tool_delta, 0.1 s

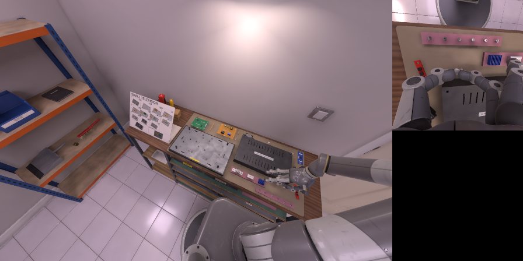R 532 826 221, -21 97 -8, -87 -15 47, 5, tips 0 -17 158, 30 113 167, 0 11 160, -30 113 167. Base. Head 28 52. Camera 1742, 0 79 62, 100 0 0

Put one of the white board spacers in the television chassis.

R496552481497499511495t500501499i500498501m500496498r500498501 B500500500 E499500
